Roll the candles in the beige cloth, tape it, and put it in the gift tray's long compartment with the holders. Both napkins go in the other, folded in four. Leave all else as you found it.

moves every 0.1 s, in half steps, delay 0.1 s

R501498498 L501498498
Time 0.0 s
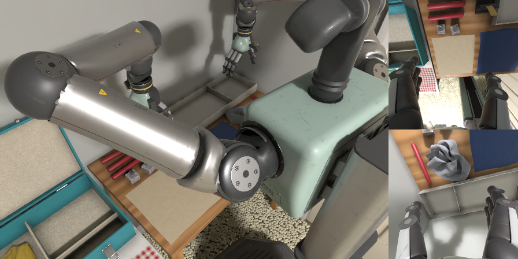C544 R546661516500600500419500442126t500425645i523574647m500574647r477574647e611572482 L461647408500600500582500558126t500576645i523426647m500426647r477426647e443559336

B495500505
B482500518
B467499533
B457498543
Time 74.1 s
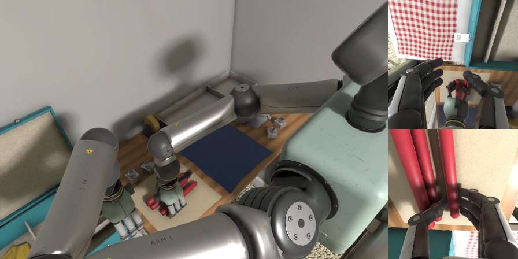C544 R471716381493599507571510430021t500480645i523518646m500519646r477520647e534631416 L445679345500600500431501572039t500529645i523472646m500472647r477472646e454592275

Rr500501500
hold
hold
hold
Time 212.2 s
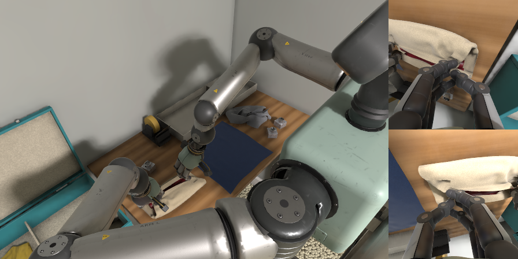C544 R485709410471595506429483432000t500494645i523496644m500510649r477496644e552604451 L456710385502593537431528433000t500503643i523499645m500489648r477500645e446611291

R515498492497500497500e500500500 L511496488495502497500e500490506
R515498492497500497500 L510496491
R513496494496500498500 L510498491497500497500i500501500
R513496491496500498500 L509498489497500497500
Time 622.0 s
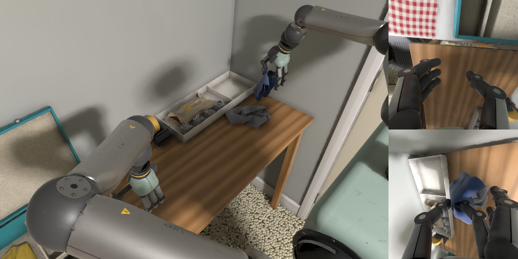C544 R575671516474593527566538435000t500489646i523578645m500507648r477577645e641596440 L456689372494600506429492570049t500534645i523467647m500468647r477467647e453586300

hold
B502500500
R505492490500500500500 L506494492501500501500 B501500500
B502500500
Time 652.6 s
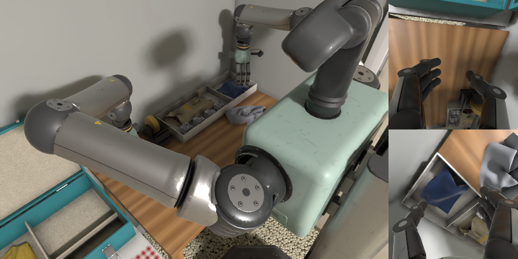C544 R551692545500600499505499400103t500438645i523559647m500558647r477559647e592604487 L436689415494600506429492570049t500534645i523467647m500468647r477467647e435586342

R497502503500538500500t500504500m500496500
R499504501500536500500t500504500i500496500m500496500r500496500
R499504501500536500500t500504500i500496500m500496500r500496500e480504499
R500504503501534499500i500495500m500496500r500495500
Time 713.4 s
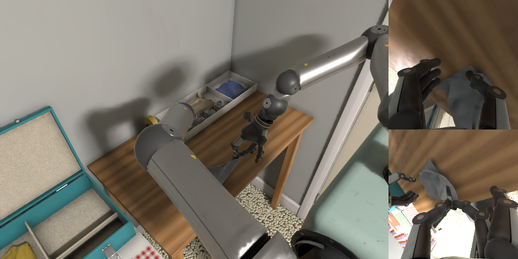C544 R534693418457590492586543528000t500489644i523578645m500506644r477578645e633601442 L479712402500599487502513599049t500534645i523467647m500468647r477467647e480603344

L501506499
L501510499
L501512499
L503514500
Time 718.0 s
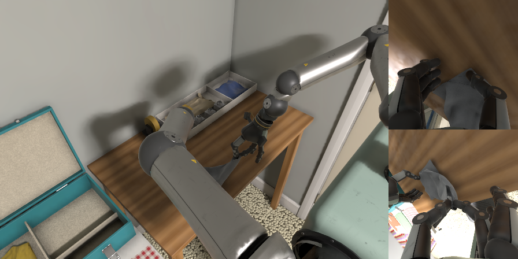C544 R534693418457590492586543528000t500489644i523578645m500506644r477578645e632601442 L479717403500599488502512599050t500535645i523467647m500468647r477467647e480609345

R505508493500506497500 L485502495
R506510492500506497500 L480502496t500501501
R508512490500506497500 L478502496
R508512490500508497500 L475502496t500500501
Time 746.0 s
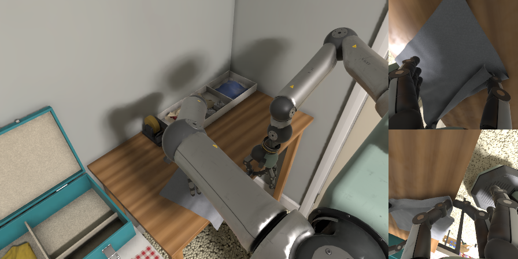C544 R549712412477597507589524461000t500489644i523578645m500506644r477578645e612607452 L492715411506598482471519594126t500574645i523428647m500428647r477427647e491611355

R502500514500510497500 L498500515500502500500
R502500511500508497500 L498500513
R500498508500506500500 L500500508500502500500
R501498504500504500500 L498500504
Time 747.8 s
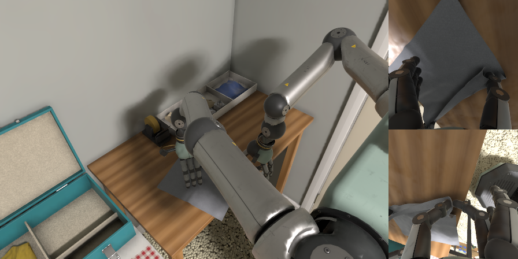C544 R546712418480597510584522450000t500489644i523578645m500506644r477578645e610606452 L488715419505598483472518595126t500574645i523428647m500428647r477427647e503616362

L496500496
Lt500501500
hold
hold
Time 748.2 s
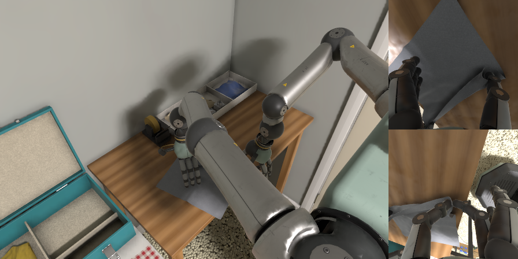C544 R545712419481598511583522449000t500489644i523578645m500506644r477578645e609606452 L487715420505599484472517595126t500574645i523428647m500428647r477427647e504617363

hold
L500498492
L500492492500496500500t500501499
L502486490t500501499
L501482489501498501500
L503478489501498501500
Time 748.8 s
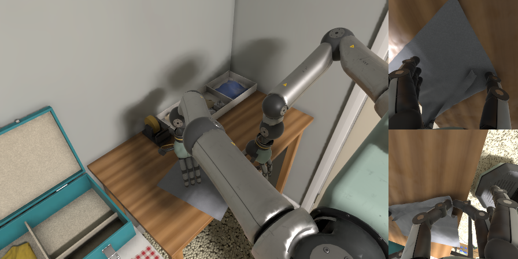C544 R545712419481598511583522449000t500489644i523578645m500506644r477578645e609606452 L487714420505599484471516594126t500574645i523428647m500428647r477427647e502615362

L503476489503498500500t500499500
L507476483504496502500
L508476474505494503500
L512472465507492502500
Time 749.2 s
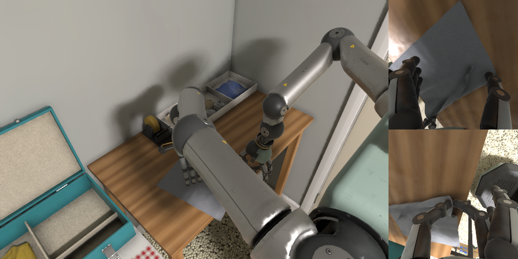C544 R546712419481598511583522449000t500489644i523578645m500506644r477578645e609606452 L488710418504599486469514594126t500574645i523428647m500428647r477427647e495610358

L515470460507490502500
L513472461507490502500t500501500
L513478467507492502500
L508486479
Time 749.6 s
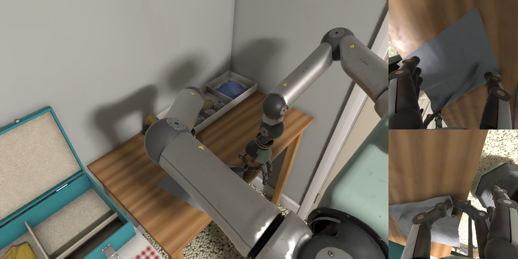C544 R545712418481598511583522449000t500489644i523578645m500506644r477578645e609606452 L490704411503600492462508592126t500574645i523428647m500428647r477427647e483603347

L505494488500498500500
L503498495500498500500
hold
L500498497
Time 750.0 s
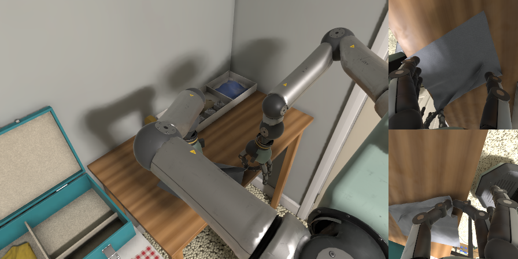C544 R545712419481598511583522449000t500489644i523578645m500506644r477578645e609606452 L492702408502600494459506591126t500575645i523428647m500428647r477427647e479602344

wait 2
Li500495498r500495498
Li500486494m500499500r500486493
Lt500501500i500478489r500481490
Li500476485m500499500r500477486
Li500482487r500485490
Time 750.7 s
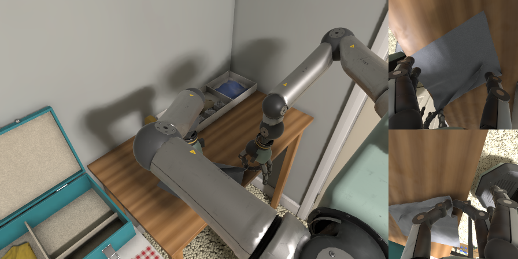C544 R545712418481598511583522449000t500489644i523578645m500506644r477578645e609606452 L491702408502600494459506591126t500575645i523415642m500427647r477416642e479602344

Lr500490493
Lr500494495
hold
Lt500498500m500502500
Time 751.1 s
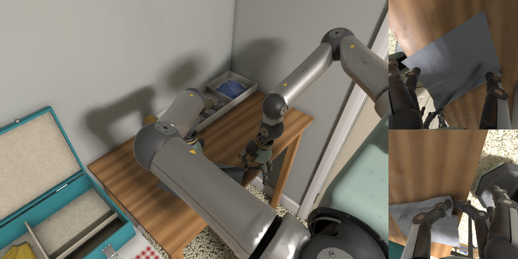C544 R545712418481598511583522449000t500489644i523578645m500506644r477578645e609606452 L491702408502600494459506591126t500576645i523398630m500426647r477399631e479602344

L503498495t500497501m500504501r500499500
L506498489501498501500t500493503i500504503m500511504r500504503
L509496484504494502500t500497500i500499500m500502500r500500501
L513494478505492503500t500499500m500501500
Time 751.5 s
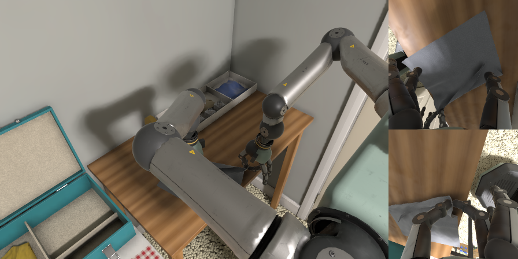C544 R545712419481598511583522449000t500489644i523578645m500506644r477578645e609606452 L492702407502600494459506591125t500573646i523398630m500430648r477398629e479602343

L516494473507492505500t500496501i500501501m500506501r500498498
L520494469508490506500t500500499i500499499m500498499r500497497
L523494466508488506500t500497499m500501498
L525494464510488508500t500496499m500501498
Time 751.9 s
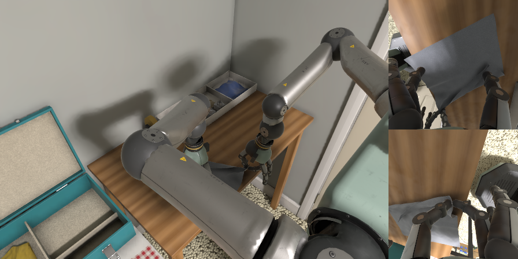C544 R545712418481598511583522449000t500489644i523578645m500506644r477578645e609606452 L495701402499600500453500588117t500570646i523399630m500435649r477401632e474601337

L525494464511488506500t500497499m500502499
L525492464510488505500t500497499m500504499
L523494466508490506500t500497500m500504500
L520496469510490508500t500495500m500504500
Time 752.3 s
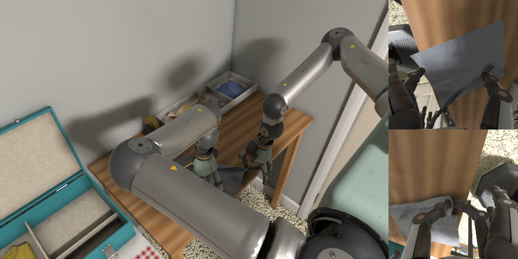C544 R545712418481598511583522449000t500489644i523578645m500506644r477578645e609606452 L501700395494600507445491583112t500566645i523397629m500436647r477401632e470601331

L520496471508490506500t500497500m500505500
L518496475507492505500t500496500m500505500e499490496
L517500480507494505500t500494500m500505500e501490501
L515504481507494505500t500496500m500505500e504492504
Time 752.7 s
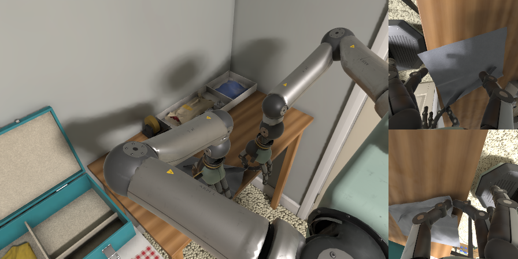C544 R545712418481598511583522449000t500489644i523578645m500506644r477578645e609606452 L505700389489599512440483578102t500562645i523397629m500442647r477401632e469600329

L515508481505494506500t500494500m500505500e504498507
L515510481507496507500t500497500m500505500e505502509
L514514479508496506500t500494500m500505500
L514516479507494505500t500497500m500505500
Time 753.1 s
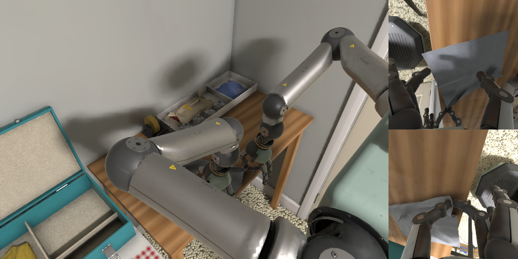C544 R545712418481598511583522449000t500489644i523578645m500506644r477578645e609606452 L508701386485597516437478575092t500557645i523397629m500447647r477401632e470599331

L514516482507494505500t500497500m500504500
L514518482507496505500t500496500m500505500
L514518485507496505500e509508516
L512518486507496505500t500495500m500505500e512504519
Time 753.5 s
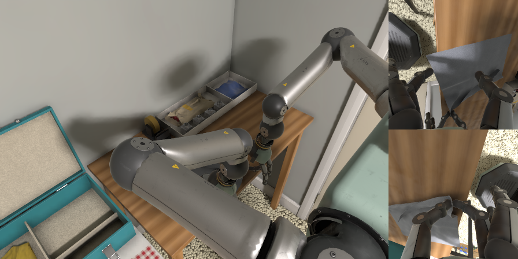C544 R545712418481598511583522449000t500489644i523578645m500506644r477578645e609606452 L511705382479595521436470570083t500553645i523397629m500453647r477401632e471601333

L512518486505498506500e512508519
L509516486504498504500t500495500m500504500e512510516
L508514488505496503500t500493500m500504500e508512512
L506510492t500500499i500500501
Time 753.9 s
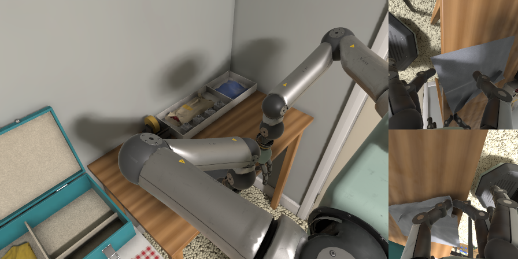C544 R545712418481598511583522449000t500489644i523578645m500506644r477578645e609606452 L513709379475594525435465568074t500549645i523397629m500457647r477401632e474603337

L505506493501500501500t500495500i500503503m500511499r500498498
L503504495501500501500t500501500i500501501m500502500r500496497
Lt500496500m500501500
Lt500496500i500498498
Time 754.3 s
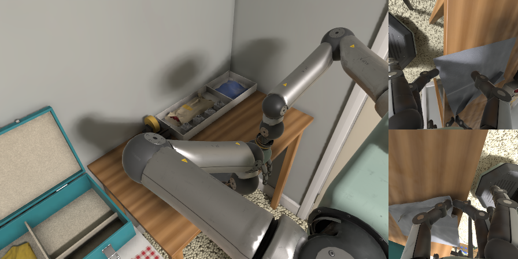C544 R545712418481598511583522449000t500489644i523578645m500506644r477578645e609606452 L514711378474593527435463566063t500545645i523400631m500465646r477401633e475604339

hold
Lt500495500
Li500498498m500508499r500502501
L502500496501500501500t500498500i500497497m500501500r500500499
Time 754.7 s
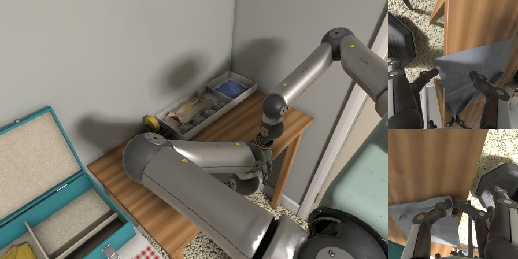C544 R545712418481598511583522449000t500489644i523578645m500506644r477578645e609606452 L514711378474593527435463566061t500542645i523400632m500463646r477398629e475605339

L505502493503500503500t500496500m500502500r500499499
L508506490504500504500i500497497m500504500r500499499e513504518
L508508488505500506500t500492499i500500499m500511499r500502502e523494525
L508510485507500507500t500498500i500497497m500501501r500500501e528498531
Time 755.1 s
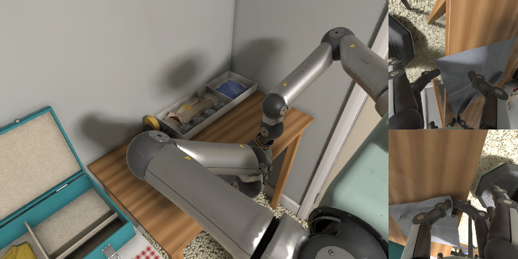C544 R545712418481598511583522449000t500489644i523578645m500506644r477578645e609606452 L515712377472591529436460565052t500538645i523401632m500468646r477398629e476605341

L508510485508500509500t500496500i500496496m500500501e532498533
L508510485510500508500m500501500e535502536
L508512485510500508500t500499500m500501500e536506535
L508512488507500507500t500496500e539504535
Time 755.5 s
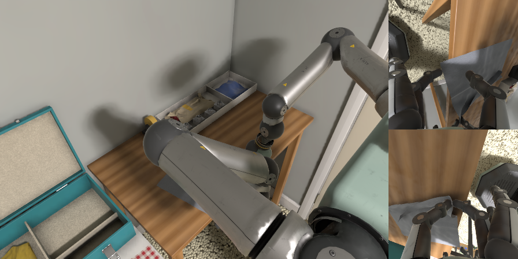C544 R545712419481598511583522449000t500489644i523578645m500506644r477578645e609606452 L516715374466588534438452562045t500534645i523402633m500471647r477398629e483604348

L503512492505500506500i500496496m500505499r500501501e539502532
L502510496505500506500t500499500i500495496m500501500r500500499e527506521
L502510496504500504500t500497500
L500512497504500504500t500496499i500496496m500504499r500501500
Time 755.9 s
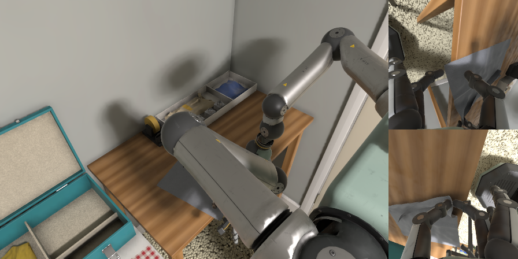C544 R545712418481598511583522449000t500489644i523578645m500506644r477578645e609606452 L517717374463585538440447560040t500531645i523402633m500474646r477398630e491605355

L500514497504500504500t500499500i500497497m500500501r500499499
L500512497t500499500m500502500r500499500
L501512499503500503500t500499500m500499500
L503508497504500502500i500497498m500499500
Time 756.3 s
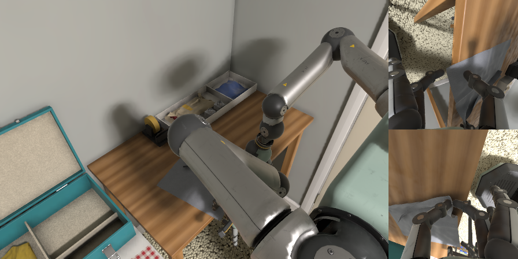C544 R545712419481598511583522449000t500489644i523578645m500506644r477578645e609606452 L517721374460583540442444559037t500530645i523401632m500475647r477397629e494609357

L500506497503500503500
L497502500i500497497
L496500501501500501500t500499500m500501500
L493500504t500498500i500499499m500504499
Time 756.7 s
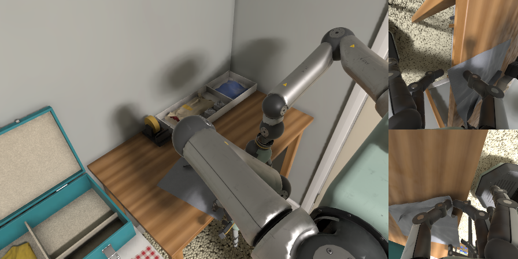C544 R545712418481598511583522449000t500489644i523578645m500506644r477578645e609606452 L516722374459581541443442558037t500529645i523398630m500474647r477397629e497612359

L491500508503500500500t500494499i500504503m500509498r500502502
L491498508t500499500i500499500m500501500r500500499
L491498505501500501500m500498501
L493498504r500499499
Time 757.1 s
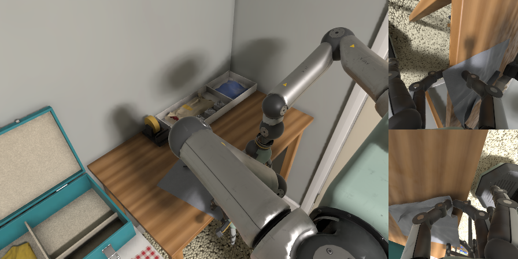C544 R545712418481598511583522449000t500489644i523578645m500506644r477578645e609606452 L514722376458581542443441557029t500526644i523399630m500479646r477399631e495611358

L496500504r500496496
Lr500496496
Lm500499500
L500498497
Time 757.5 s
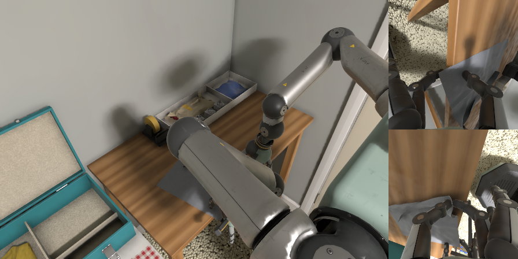C544 R545712418481598511583522449000t500489644i523578645m500506644r477578645e609606452 L513722377458580542443440557034t500527645i523398629m500475647r477400632e494611357

hold
Lt500499500m500502500r500497497
L502498496m500503499
Lt500496499i500503503m500508498r500499499
L502496496t500498500i500499500m500502500r500497497
L503496495499500499500t500496501m500503501
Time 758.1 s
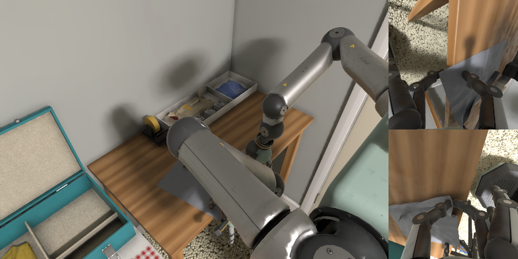C544 R545712418481598511583522449000t500489644i523578645m500506644r477578645e609606452 L513722377458580542443440557028t500525644i523398630m500480645r477401633e494611357

L503496495t500497501i500499499
L503496495499500499500t500496500m500504500
L504496496t500495500m500504500
L504496496499500499500t500497499i500499499m500504499
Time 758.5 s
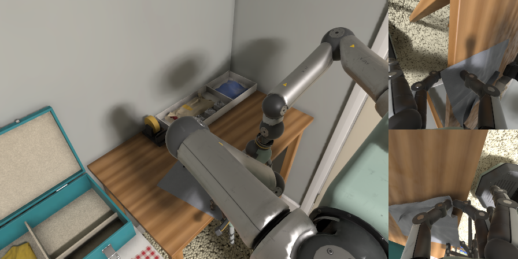C544 R545712418481598511583522449000t500489644i523578645m500506644r477578645e609606452 L514721376459581541443442558022t500522645i523398630m500482647r477402633e493610357

L503496495t500494498i500501501m500509497r500498498
L502496493499500499500t500498500i500499499m500502500r500496496
L503496495t500497501m500502501
L503496495499500499500t500497501i500498498m500501502
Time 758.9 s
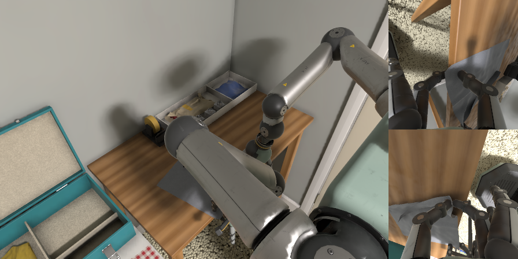C544 R545712418481598511583522449000t500489644i523578645m500506644r477578645e609606452 L514721376460582541442443558012t500518644i523399631m500487645r477402633e493609356

L504498496t500496501
L504498496499498499500t500495500m500504500
L503498495497500497500t500498500m500503499
L502496496t500495498i500500499m500509497r500497497
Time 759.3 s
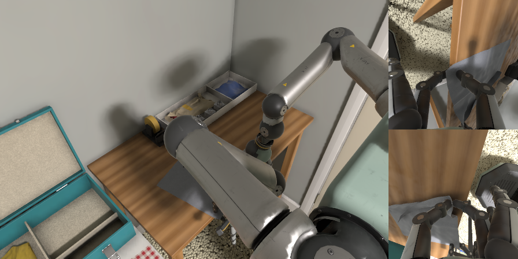C544 R545712418481598511583522449000t500489644i523578645m500506644r477578645e609606452 L515721375461583539441444559007t500514645i523400631m500489647r477402633e493609356

Lt500497500i500498498m500503500r500495496
Lt500495500m500504501
Lm500502501
Lt500495500m500505500
